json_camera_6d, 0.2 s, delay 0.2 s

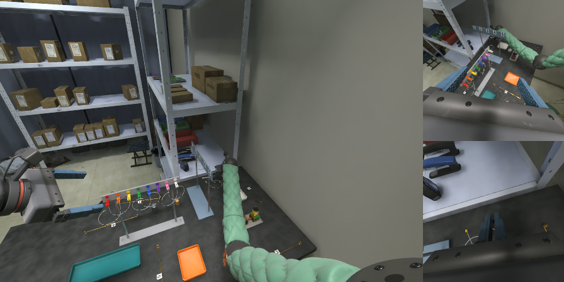R 59 200 1239, -23 31 92, 95 -15 29, 7. L -318 128 462, 45 18 88, 67 59 -46, 110. Camera 860, 0 -87 -49
{"right": {"position": [0.059, 0.200, 1.239], "rotation": [-0.225, -0.940, 0.254, 0.946, -0.149, 0.288], "gripper": 0.007}, "left": {"position": [-0.318, 0.128, 0.462], "rotation": [0.596, -0.790, -0.147, 0.666, 0.588, -0.459], "gripper": 0.110}}

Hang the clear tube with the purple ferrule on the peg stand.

{"right": {"position": [0.068, 0.202, 1.203], "rotation": [-0.258, -0.940, 0.223, 0.923, -0.171, 0.345], "gripper": 0.006}, "left": {"position": [-0.317, 0.128, 0.462], "rotation": [0.595, -0.790, -0.148, 0.667, 0.588, -0.458], "gripper": 0.110}}
